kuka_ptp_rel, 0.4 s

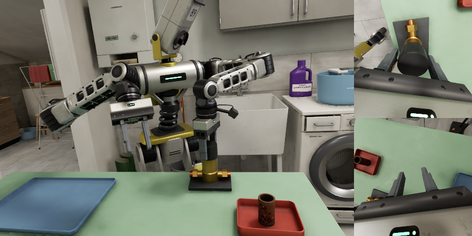R joints 66 55 -49 117 -122 96 53, 499 -256 221, 55 -4 -84, -8 -100 0, 40. L joints 96 12 -100 92 -84 81 117, 416 -13 117, -1 -1 -100, 62 -78 0, 69. Torso joints 429. Base. Camera 1081 -359 443, -91 34 -26, 37 92 -9

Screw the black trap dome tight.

L: PTP_REL {A1 -0.01, A2 0.03, A3 0.02, A4 0.04, A5 -0.05, A6 0.01, A7 -0.14}
L: GRIP(48.2)
